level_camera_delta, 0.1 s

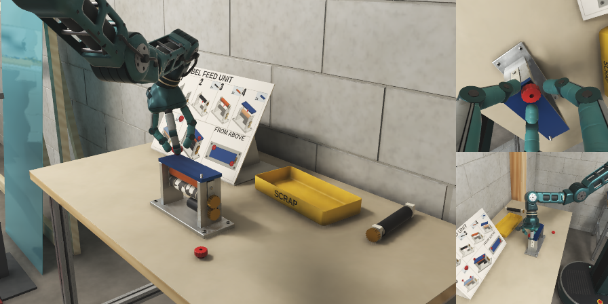R -126 398 1178, 19 98 -8, 90 -21 -39, 35, tips 0 -26 152, 23 13 153, -22 13 152. Base. Camera 552, 0 33 94, 100 0 0

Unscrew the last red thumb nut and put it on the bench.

R501501499500560500500i499500500m500500500 B500500500
